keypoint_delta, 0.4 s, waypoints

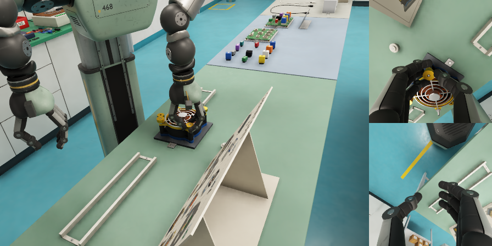R -370 410 592, 0 100 1, 93 0 37, 35, tips 0 -27 145, 23 25 147, 0 25 147, -23 24 147. L -25 495 753, 2 100 0, -100 2 -4, 18, tips 0 15 144, 23 -6 143, 0 -20 148, -23 -7 144. Base. Camera 573, -4 54 84, 100 8 0

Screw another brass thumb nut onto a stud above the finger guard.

R500500500505500502496500498t500500500i500500500m500500499r500500500 L503499500513500502483501495t500482492i500500500m500520492r500499500 B500500500
